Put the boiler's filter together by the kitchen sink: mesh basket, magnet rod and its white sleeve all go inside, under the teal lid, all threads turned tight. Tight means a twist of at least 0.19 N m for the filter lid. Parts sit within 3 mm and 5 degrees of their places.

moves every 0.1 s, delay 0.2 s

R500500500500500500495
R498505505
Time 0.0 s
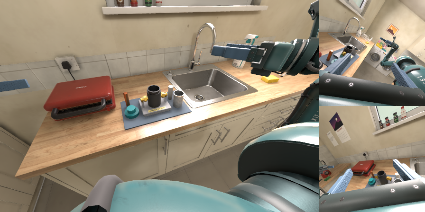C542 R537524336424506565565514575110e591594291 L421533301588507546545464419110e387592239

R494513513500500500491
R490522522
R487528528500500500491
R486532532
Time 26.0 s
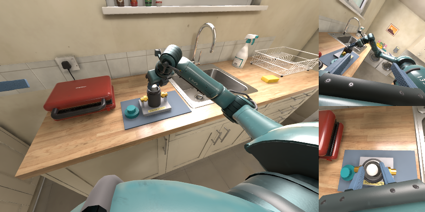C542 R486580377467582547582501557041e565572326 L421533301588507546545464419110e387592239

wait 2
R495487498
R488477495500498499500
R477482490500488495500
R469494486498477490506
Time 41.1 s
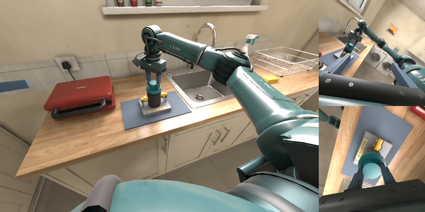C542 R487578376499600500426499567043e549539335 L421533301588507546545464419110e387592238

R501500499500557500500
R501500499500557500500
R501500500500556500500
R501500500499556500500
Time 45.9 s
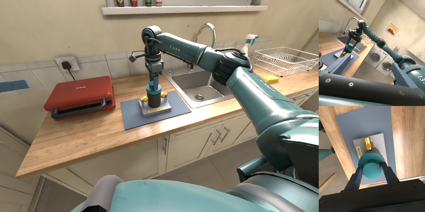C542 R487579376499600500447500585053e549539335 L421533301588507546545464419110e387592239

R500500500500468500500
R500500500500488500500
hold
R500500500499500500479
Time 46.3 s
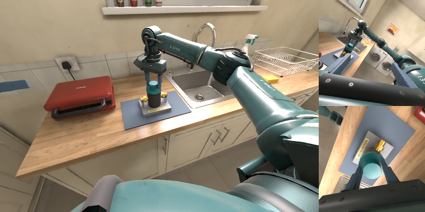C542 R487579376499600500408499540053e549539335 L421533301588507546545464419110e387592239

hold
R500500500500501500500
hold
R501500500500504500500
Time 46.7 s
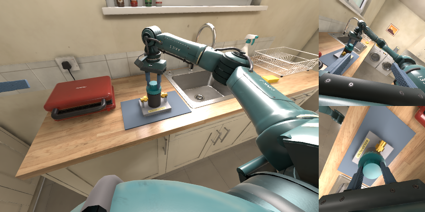C542 R487579376499600500408499539044e549538335 L421533301588507546545464419110e387592239

R501500500500523500500
R501500500500544500500
R501500500500554500500
R501500500500556499500
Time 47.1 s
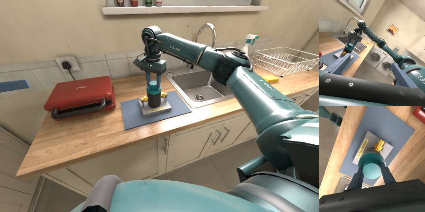C542 R487579376499600500420499559043e549539335 L421533301588507546545464419110e387592239

R501500500500557499500
R501500500500556499500
R501500500500556499500
R501500500500556499500
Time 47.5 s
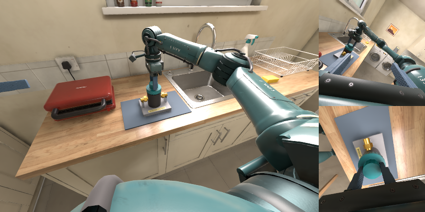C542 R487579376499600500490500600043e549539335 L421533301588507546545464419110e387592239

R501500500499556499500
R501500500499556499500
R501500500499556499500
R501500500500556500500
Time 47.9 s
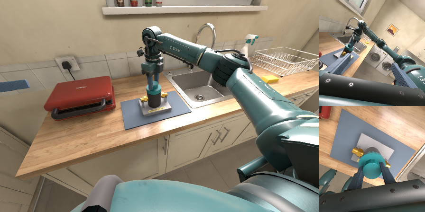C542 R487579376499600500567500574043e549540335 L421533301588507546545464419110e387592239

R501500500500556500500
R501500500499556500500
R501500500499556500500
R501500500500556500500e498506500
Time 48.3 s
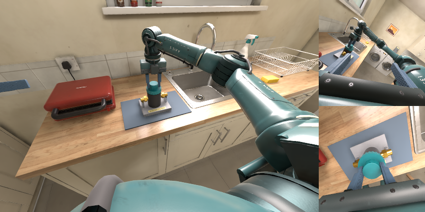C542 R487579376499600500600501500043e549541335 L421533301588507546545464419110e387592239

R501500500500556500500
R501500500499556500500
R501500500499556500500
R501500500499556500500
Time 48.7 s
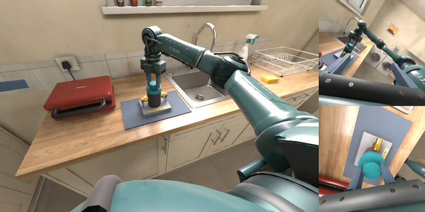C542 R487579376499600500567501426043e549542335 L421533301588507546545464419110e387592239

R501500500499556500500
R501500500499552500500
R501500500499533500500
hold
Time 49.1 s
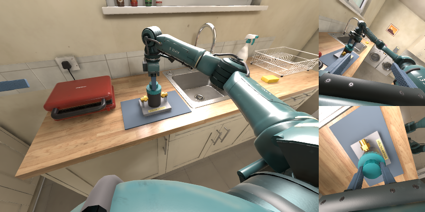C542 R487579376499600500491500400043e548543335 L421532301588507546545464419110e387592239

hold
hold
R501500500499500500510
hold
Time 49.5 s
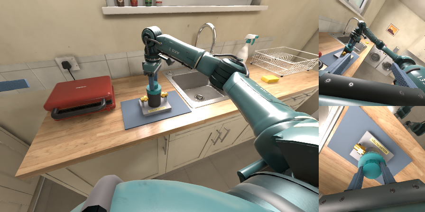C542 R487579376499600500472500404043e548543335 L421533301588507546545464419110e387592239

hold
hold
R499500499500487500500
R500500499500465500500
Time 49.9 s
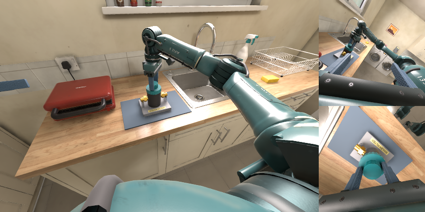C542 R487579376499600500472500404053e548543335 L421532301588507546545464419110e387592239

R500500500500450500500
R500500500500445500500
R500500500500444501500
R500500500500444501500
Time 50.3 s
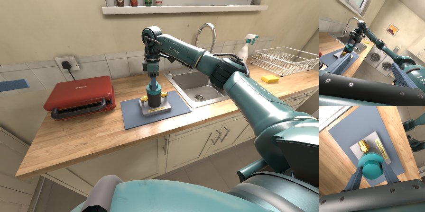C542 R487579376500600500525500403053e548542335 L421532301588507546545464419110e387592239

R500500500500444500500
R500499500500444500500
R500499500500444500500
R500500500500444500500
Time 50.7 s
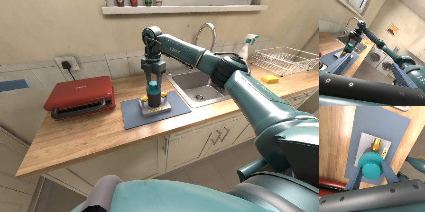C542 R487579376500600500589500454053e548541335 L421532301588507546545464419110e387592239

R500501500500444501500
R500500500500444501500
R500500500500444501500
R500500500500444500500
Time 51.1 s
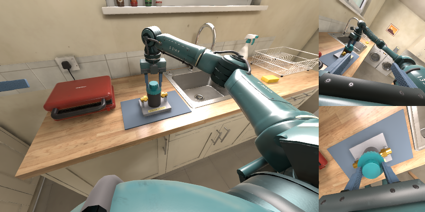C542 R487579376499600500594501535053e549541335 L421532301588507546545464419110e387592239

R500500500500445500500
R500500500500444500500
R500500500500444501500
R500500500500444501500
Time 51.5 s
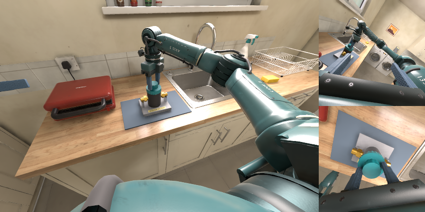C542 R487579376500600500537500593053e549540335 L421532301588507546545464419110e387592239

R500500500500444500500
R500500500500444500500
R500500500500444500500
R500500500500444500500
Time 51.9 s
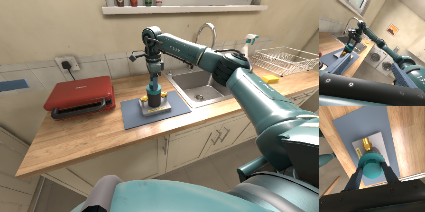C542 R487579376500600500456500590053e549539335 L421532301588507546545464419110e387592239

R500500500500457500500
R500500500500479501500
hold
R500500500500500500500
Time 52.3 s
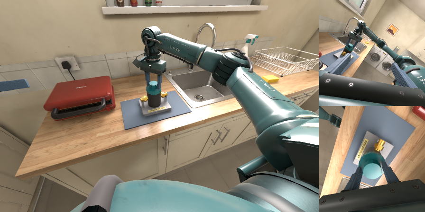C542 R487579376500600500409500541053e549539335 L421532301588507546545464419110e387592239

R500500500500500499479
hold
hold
hold
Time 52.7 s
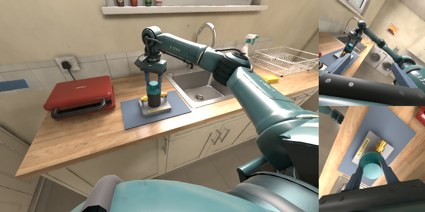C542 R487579376500600500408499539044e549539335 L421532301588507546545464419110e387592239

R501500500500512500500
R501500500500533500500
R501500500500547500500
R501500500500552500500
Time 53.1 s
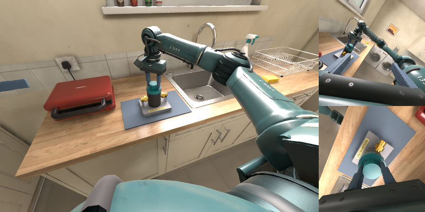C542 R487579376500600500414500551043e549539335 L421533301588507546545464419110e387592239

R501500500500552500500
R501500500500553500500
R501500500500553500500
R501500500500552500500
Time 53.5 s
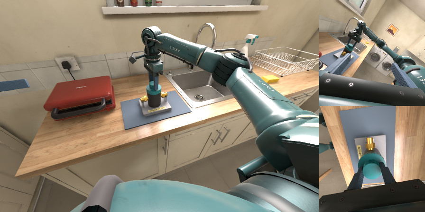C542 R487579376499600500472500596043e549540335 L421533301588507546545464419110e387592239

R501500500500552500500
R501500500500553500500
R501500500500553500500
R501500499500552500500
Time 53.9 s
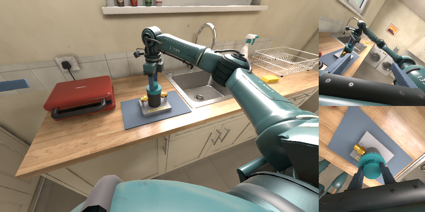C542 R487579376499600500548500588043e549540335 L421533301588507546545464419110e387592239

R501500499500552500500
R501500499499552500500
R501500499499553500500
R501500499499553500500
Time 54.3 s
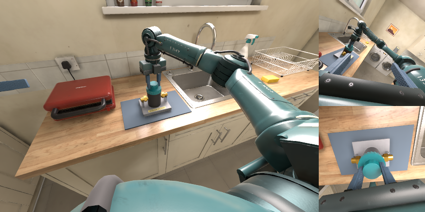C542 R487579376499600500596501529043e549541335 L421533301588507546545464419110e387592239

R501500499499552500500
R501500499499552500500
R501500499499553500500
R501500499499553500500
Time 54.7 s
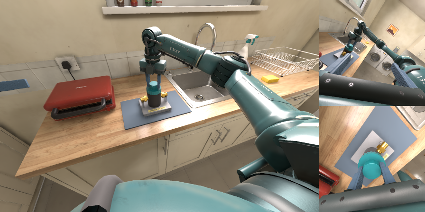C542 R487580376499600500589501454043e549542335 L421533301588507546545464419110e387592239

R501500499499552500500
R501500499499552500500
R501500500499541500500
R501500500499521500500
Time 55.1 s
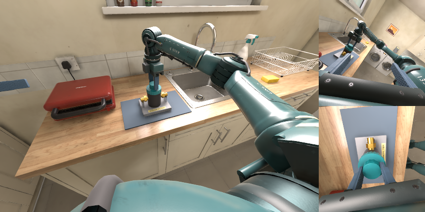C542 R487580376499600500532501405043e549542335 L421533301588507546545464419110e387592239

R500500500500508500500
hold
hold
R501500500500503499519
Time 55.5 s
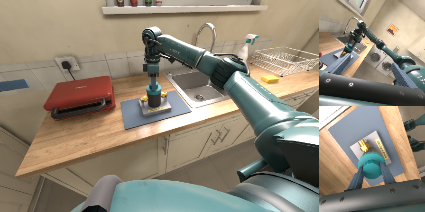C542 R487580376499600500506500400043e549543335 L421533301588507546545464419110e387592239

hold
hold
hold
hold
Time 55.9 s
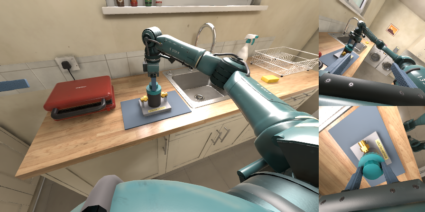C542 R487580376500600500504500400060e548543335 L421532301588507546545464419110e387592239

hold
R500492500500500500509
R500479500501499501500
R500471499504496501515
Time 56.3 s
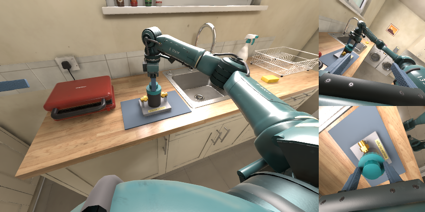C542 R487579376500600500504500400064e548542335 L421532301588507546545464419110e387592239

R502470496508491502500
R505475492511487502506
R508481487512486503500
R509486482513486503500
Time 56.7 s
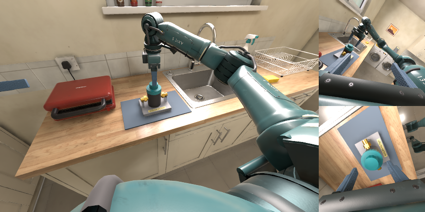C542 R488567374497599510516511402085e553537334 L421533301588507546545464419110e387592239

R510489480513486503500
R510491479512486503500
R510491479512486502500e529499492
R510491479511488502500e527496491
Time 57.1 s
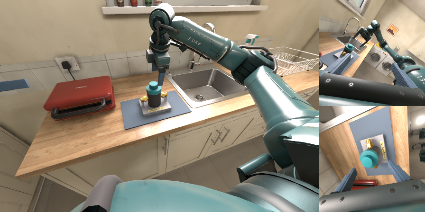C542 R492561366488595528534531411085e567538332 L421532301588507546545464419110e387592239

R509492480509490502500e525498491
R507495485505493501500e515501494
hold
R500499499500499500500
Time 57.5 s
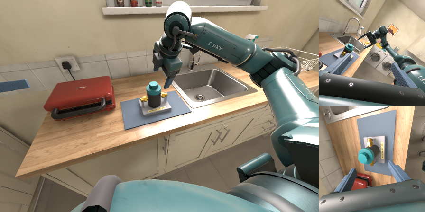C542 R496558358481590539546544423085e576537329 L421533301588507546545464419110e387592239

hold
hold
hold
hold
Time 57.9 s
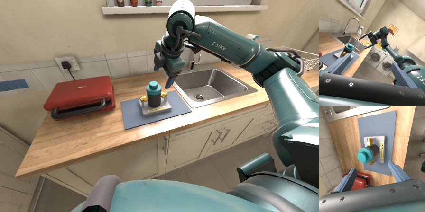C542 R496558357480590539547544423085e577537328 L421532301588507546545464419110e387592239

hold
hold
hold
hold
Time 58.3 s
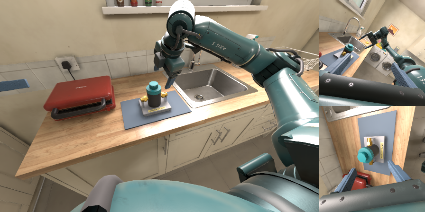C542 R496558357480590539547544423085e577537328 L421532301588507546545464419110e387592239

hold
hold
hold
hold
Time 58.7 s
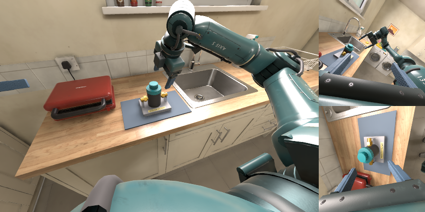C542 R496558357480590539547544423085e577537328 L421532301588507546545464419110e387592239

done
